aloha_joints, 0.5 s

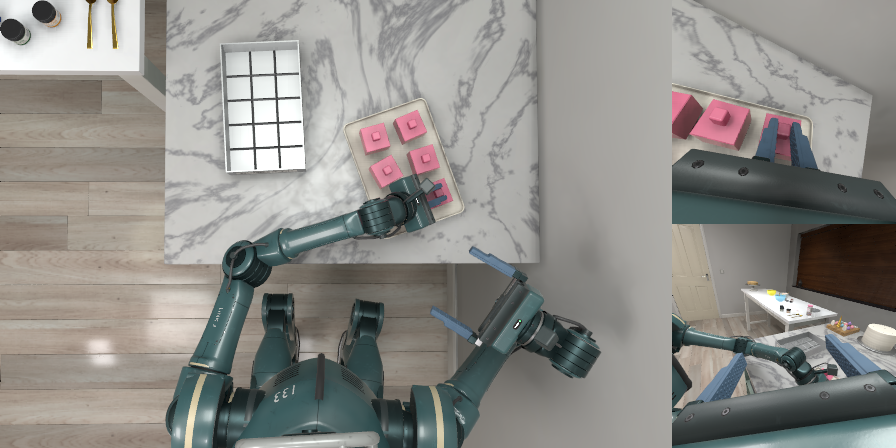R joints 53 37 20 126 105 -92 168, 351 -208 341, 44 89 -14, 87 -39 30, 110. L joints 68 -7 -61 73 -126 59 5, 529 -231 70, 35 -71 -62, -90 -44 1, 18. Torso joints 249. Base. Camera 407 13 1095, 3 -2 -100, 8 -100 2
[1.193, -0.121, -1.071, 1.278, -2.197, 1.034, 0.096, 0.16, 0.917, 0.639, 0.344, 2.198, 1.824, -1.608, 2.926, 1.00, 0.249, 0.000, 0.000, 0.000]

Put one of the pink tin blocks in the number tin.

[1.222, -0.123, -1.057, 1.283, -2.181, 1.060, 0.103, 0.11, 0.917, 0.639, 0.344, 2.198, 1.825, -1.608, 2.927, 1.00, 0.249, 0.000, 0.000, 0.000]
